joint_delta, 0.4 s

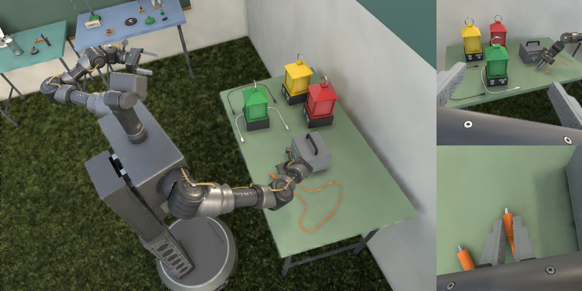R joints 54 18 -72 44 -49 8 -153, 627 -123 25, 16 60 -79, 97 -25 0, 12. L joints 89 128 -79 123 -26 46 -107, 314 505 516, 72 -63 -29, -68 -72 -13, 110. Torso joints 871. Base. Camera 12 -708 1374, 25 54 -80, 82 -56 -13

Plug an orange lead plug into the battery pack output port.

R478579583750474334704488 L500500500499500500500500 B500500500
